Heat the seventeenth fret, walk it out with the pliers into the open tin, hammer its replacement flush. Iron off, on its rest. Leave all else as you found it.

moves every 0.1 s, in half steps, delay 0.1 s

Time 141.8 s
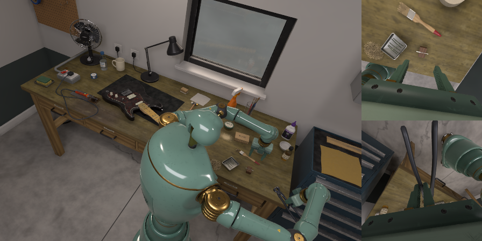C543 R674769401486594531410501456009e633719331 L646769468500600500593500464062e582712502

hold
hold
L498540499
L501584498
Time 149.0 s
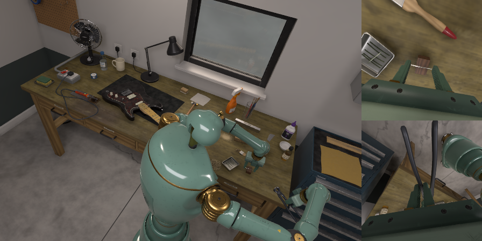C543 R675770401486594531410501456009e633719331 L646800468500600500593500463054e582731499

hold
hold
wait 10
L497486501
L497472501
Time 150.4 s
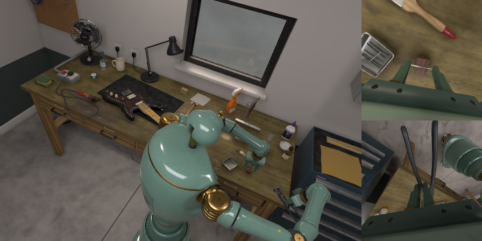C543 R675770401486594531410501456009e633719331 L646800468500600500593500463054e582731499

L497448501
L497430501
L498420499
L498414499
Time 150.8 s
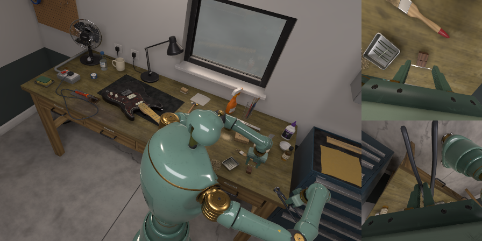C543 R675770401486594531410501456009e633719331 L646788468500600500593500463054e582725501

L500410500
L498416499
L498448499
hold
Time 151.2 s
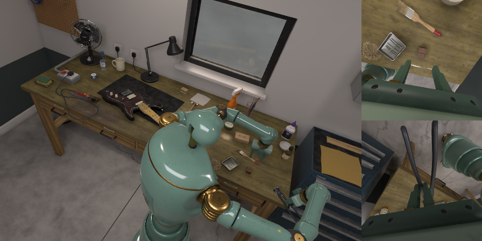C543 R674770401486594531410501456009e633719331 L646770468500600500593500463054e582715502

hold
hold
hold
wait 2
L497500501
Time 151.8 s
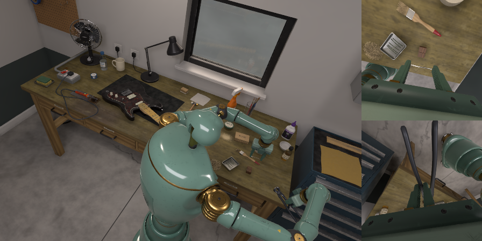C543 R674770401486594531410501456009e633719331 L646770468500600500593500464054e582713502

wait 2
L498498499
hold
R484498479500504500500 L501496498500512500500
R457498443500512500500 L503494499500532500500
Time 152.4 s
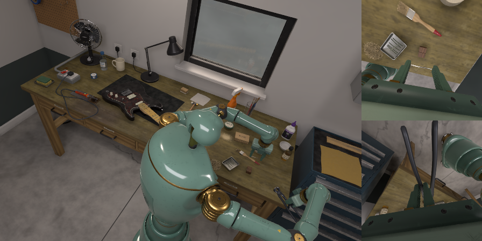C543 R675770401486594531410501456009e633719331 L646770468500600500593500464054e582714502

R437496416502518501500 L504492497500546500500
R430496406502518501500 L504490497501552498500
R430496406499518502500 L505492498501552498500
R431498408499518502500 L504494500500552500500
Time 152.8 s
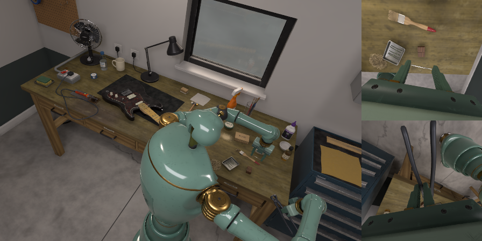C543 R664770386490594533406502466009e622719313 L647768468500600500578500438054e582715501

R432498411501518503500 L505492498500552500500
R431498408501518503500 L505490498500552500500
R430498408499518502500 L505492498501550498500
R431498408499518502500 L505492498501550498500
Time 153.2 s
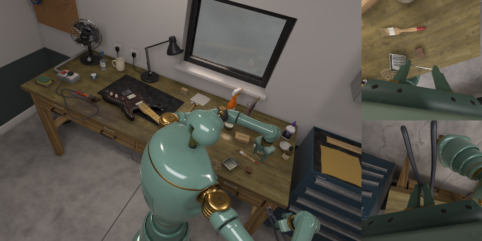C543 R649770367494594534402502479009e602718296 L648767468500600500548500412054e583716499

R431496408501518503500e382498453 L504492500500552500500
R431496408501518503500 L505492498500552500500
R433498409499518502500 L505492498500552500500
R432500407498520504500 L505492498500552500500
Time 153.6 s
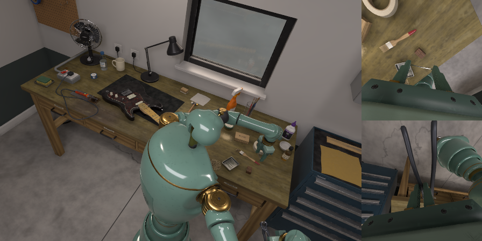C543 R635769347499594535400501493009e577717286 L650765467500600500512500401054e584717497

R446498429501514503500e408498497 L506492501501550498500
R471498464 L507492499501552498500
R493498492499502502500 L507492499500552500500
L507492499500552500500
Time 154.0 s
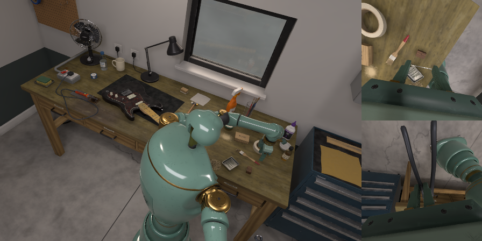C543 R624770333502594535400501503009e557716285 L651764467500600500474500404054e585718494

L506494501501552498500
L505492498501552498500
L505490498500552500500
L507490499500552500500
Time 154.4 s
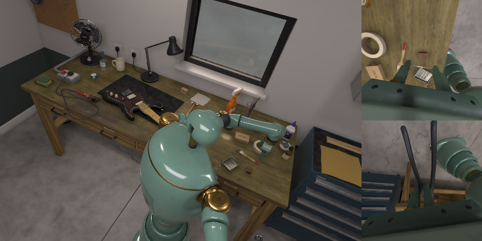C543 R625770333501594534400500503009e558716284 L653762467500600500439500421054e585719491

L507492499501550498500
L505492498501552498500
L503494499500540500500
L502498501500520500500
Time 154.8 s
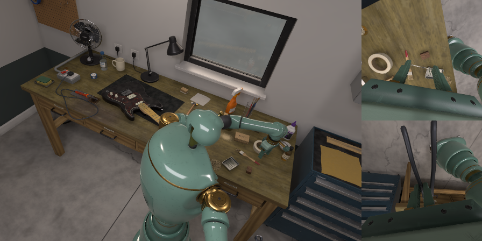C543 R625770333501594534400500503009e558716284 L654761466500600499414500450054e586718488

L500498500
hold
hold
B500501503
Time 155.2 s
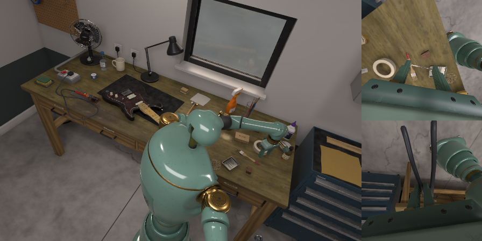C543 R625770333501594534400500503009e558716284 L654760466500600499409500458054e586718487

B499504511
B497507524
B495511537
B493515548
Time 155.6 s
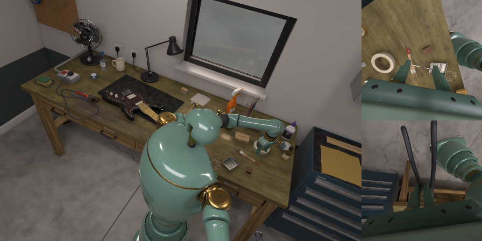C543 R627770339499594534400500498009e561716287 L650760474500600500412500453054e582718491

B491519557
B490521566
B490522573
B489524577
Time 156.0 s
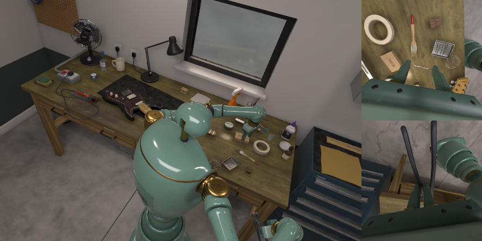C543 R631770364493594534402500480009e574716300 L630760501500600500421500438054e562718504

B488525577
B488524577
B489523575
B490522570
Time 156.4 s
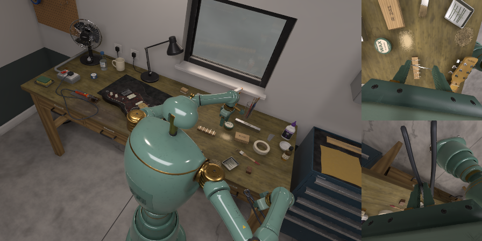C543 R629769397486594531409500459009e589716321 L597760530501600499438500422054e531718518

B491520563
B492517553
B494514543
B496509530
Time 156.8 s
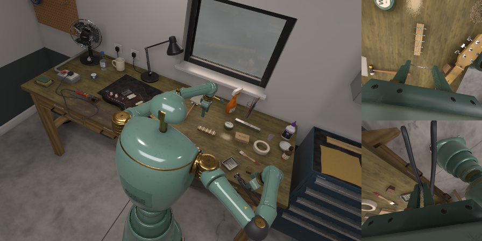C543 R623769422481594528418500443009e598716341 L568760547501600499452500412054e503718523

B498505518
B500503508
B501504510
R498498499 B503506520
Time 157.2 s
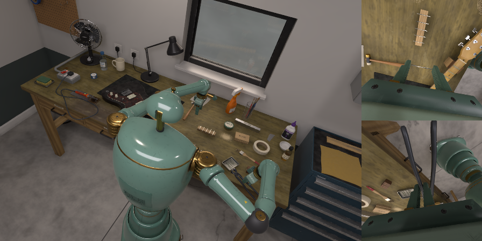C543 R621770428479594527421500439009e600716348 L560760551501600500457500410054e494718524

B506510533
B508514545
B509518556
B511520565
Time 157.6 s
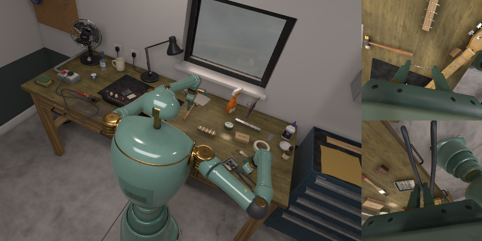C543 R617770447476594525428500431009e603716362 L542760562500600500467500406054e482718527

B512522572
B512524575
B512525577
B512524577
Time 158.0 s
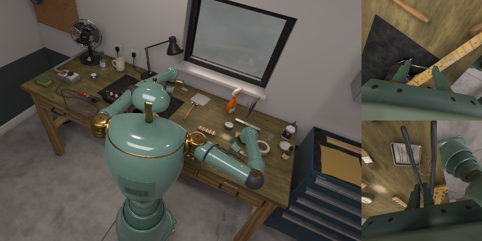C543 R602770482471594519444500417009e607716395 L505760578500600500488500401054e454718531

B512524575
B511522570
B510520564
B509517555
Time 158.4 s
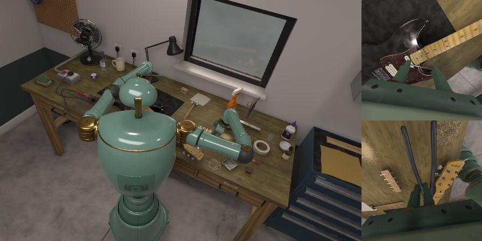C543 R580770512468594512464500407009e604716429 L464760585501600500510500400054e424718528

R502498496502500501500 B508514545
B506511533
B504507521
hold
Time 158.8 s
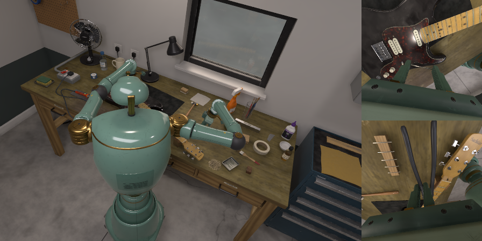C543 R565770527467594509475500403009e598716450 L441760586501600500522500402054e406718524

hold
R504504497 B500500500
R507532495
R512564495500498500500e499518497
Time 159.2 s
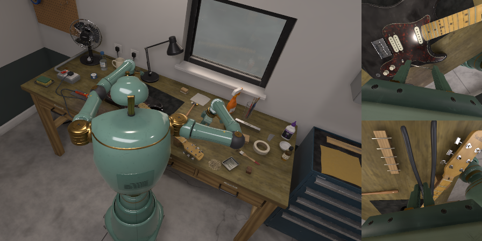C543 R564771528466594509476501403009e597716452 L440760585501600500523500403054e404718523

R517580493e499524497
R520580492500498500500e499526502
R516576490500498500500e500520500
R512570493e501516503
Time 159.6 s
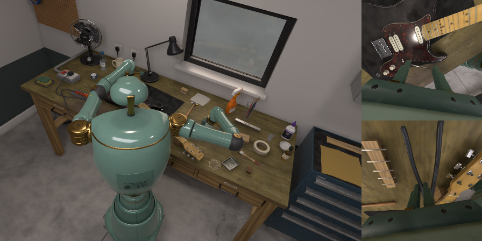C543 R568788527466594508477500403009e597721452 L439760585501600500523500403054e404718523

R507558495e501514507
R504544497e501514507
R501522498
hold
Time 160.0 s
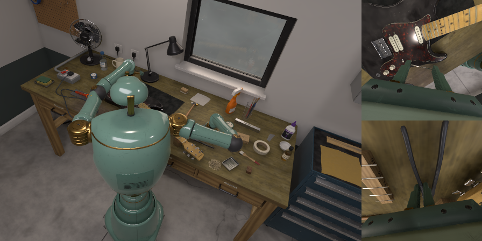C543 R569800526467594508478500403009e597724453 L439760585501600500523500403054e404719523

hold
hold
hold
R498500499
R498502499
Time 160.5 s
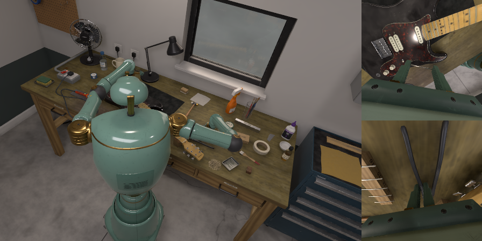C543 R569801526467594508478500403009e597724454 L439760585501600500523500403054e404718523

R500502500
R501502498
R501502498
R499502497
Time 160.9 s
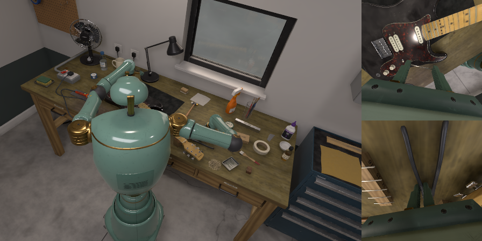C543 R569802526467594508478500403009e597725454 L439760585501600500523500403054e404718523

R498502499
R498502499
R500502500
R500502500
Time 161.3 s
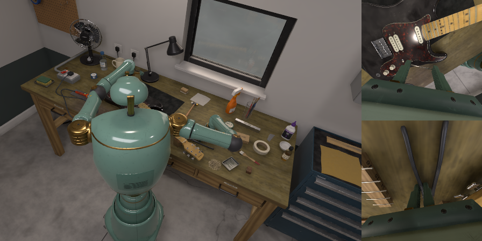C543 R569803526467594508478500403009e597725454 L439760585501600500523500403054e404718523

R501504498500500500500
R500498500
hold
hold
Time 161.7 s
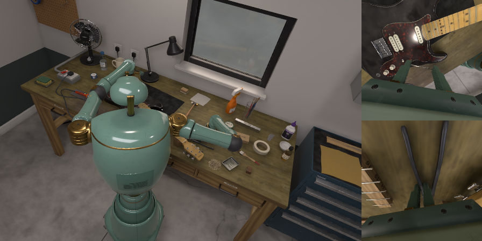C543 R569803526466594508478500403009e597725454 L439760585501600500523500403054e404718523

hold
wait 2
R499500497500500500511
hold
R501496498
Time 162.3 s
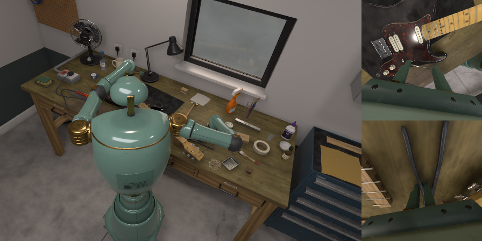C543 R569803526466594508478500403020e597725454 L439760585501600500523500403054e404718523

R500470500
R501436503501498498500e497486487
R499428515502492496500
R497438534502484492503
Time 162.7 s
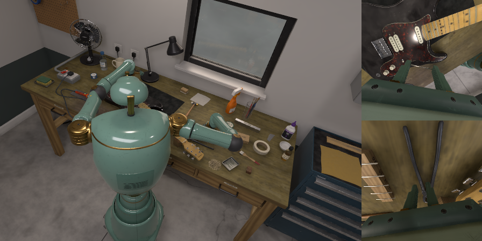C543 R569796526467594508478501402020e597723453 L439760585501600500523500403054e404719523

R493458564504472487500
R493476588509460482504e513498596
R490486602510452480500e508500611
R490488607511452478500e500496618
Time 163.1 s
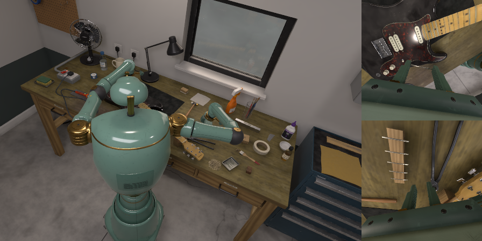C543 R568787538474596506498505400025e599720465 L439760585501600500523500403054e404719523

R490490607511452478500e490494611
R491488605512452479504
R490488607512452479500
R490488607513452478500
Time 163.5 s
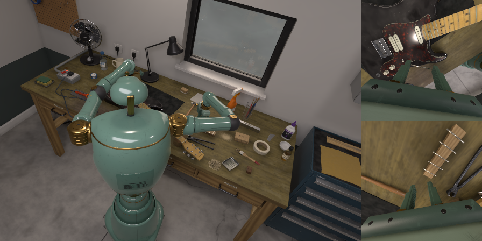C543 R566784561487599506534510407029e597719490 L439760585501600500523500403054e404719523

R489488608511452477500
R489488608511452478505
R489486608512452479500e453490582
R490486607513452478500e450488576
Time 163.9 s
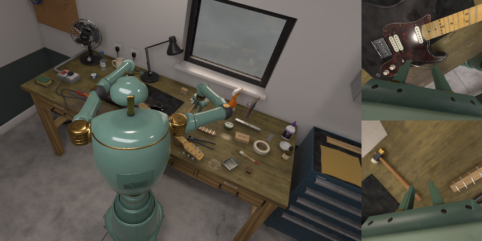C543 R563782584499599511566509425034e590718510 L439760585501600500523500403054e404719523

R491484609513452478500
R490486607512452479500
R493490573510468485500
R497496530506486492500
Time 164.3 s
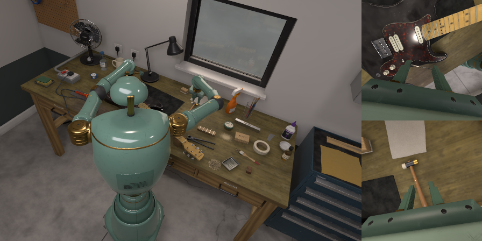C543 R561779607509597521588502453034e578717526 L439760585501600500523500403054e404719523

R503498504
hold
R501498498500500500500
hold
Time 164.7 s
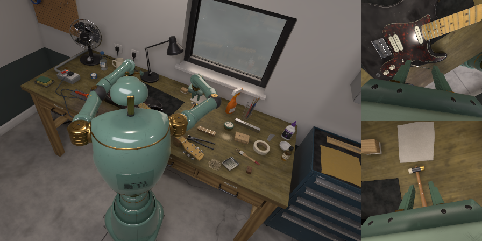C543 R561779610511597524591500459034e576717528 L439760585501600500523500403054e404719523

R498508504
R496534509500502500500
R491556513
R489564517500502500500
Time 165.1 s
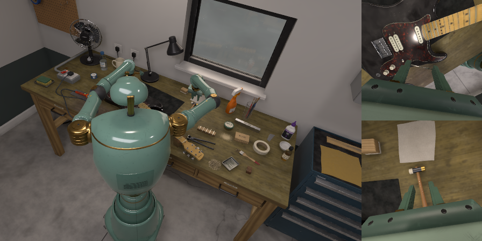C543 R560782612511597523591500458034e574719530 L439760585501600500523500403054e404719523

R490552515
R494528508
hold
hold
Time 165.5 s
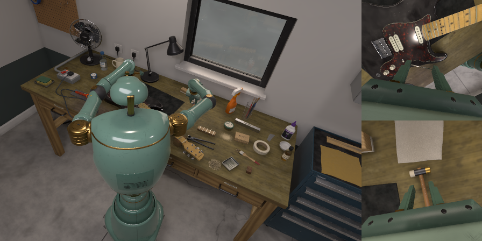C543 R559793615511597523591499458034e570723533 L439760585501600500523500403054e404719523

hold
R502520496
R502540496
R502546496
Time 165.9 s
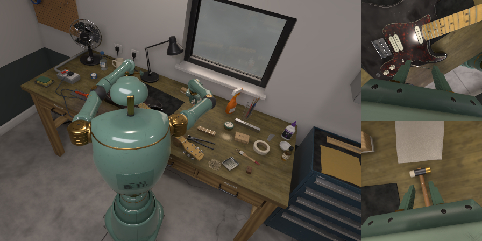C543 R559794615511597523590500457034e570724533 L439760585501600500523500403054e404719523

R501536498
R499520497
hold
hold
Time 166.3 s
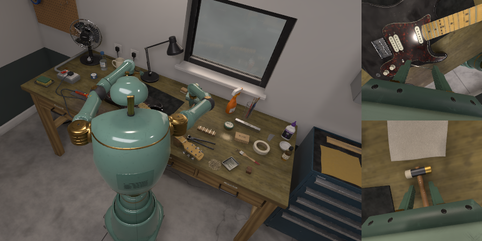C543 R559802614511597523590500457034e569727534 L439760585501600500523500403054e404719523

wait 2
R500500500
R500502500
R500504500
hold
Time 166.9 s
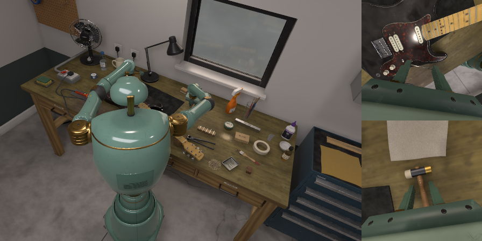C543 R559802614511597523590500457034e568728534 L439760585501600500523500403054e404719523

R501504498
R500498500
hold
hold
hold
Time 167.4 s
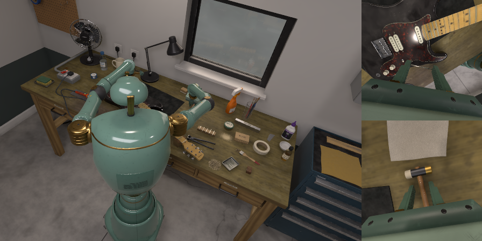C543 R559802615511597523590500457034e568728534 L439760585501600500523500403054e404719523

hold
hold
hold
R499498497500500500466
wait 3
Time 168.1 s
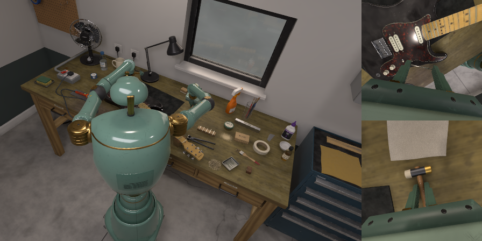C543 R559802614511597523590500457012e568728534 L439760585501600500523500403054e404719523

hold
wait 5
R500462500
R500426500
R501410498
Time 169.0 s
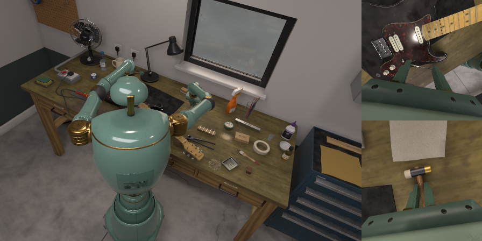C543 R559797615511597523590500457012e569727534 L439760586501600500523500403054e404719523

R501410498
R500408500
R500410500
R498412499
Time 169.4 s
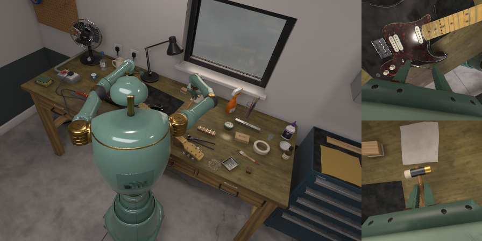C543 R559779614511597523591500458012e572720532 L439760585501600500523500403054e404719523

R498416499501502498500
R501446498
R500478500500500500500
R500496500
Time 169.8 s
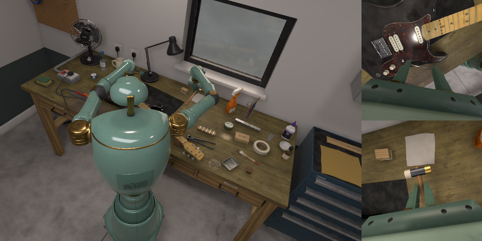C543 R559765614512597523590500457012e572714531 L439760585501600500523500403054e404719523

hold
R495498493500496500500 L499500497
R468496471500480500500e520494483 L500508496
R439494448500462500500e533494469 L500516496
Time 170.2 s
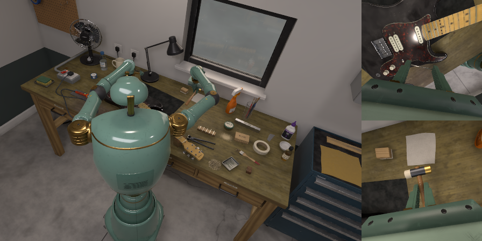C543 R558765613511597523592500460012e573714531 L439761585501600500523500403054e404719523

R425492434499452502500e535498466 L498514495
R422490433499448502500e528498471
R422490433497448501500
R422492433497450501500
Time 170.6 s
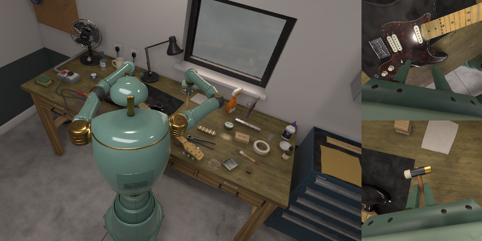C543 R542764600502596527600499494012e579713525 L439763585501600500522500403054e403721523

R423492433497450501500
R422492433499448502500
R423492431499450502500
R427492435499452502500
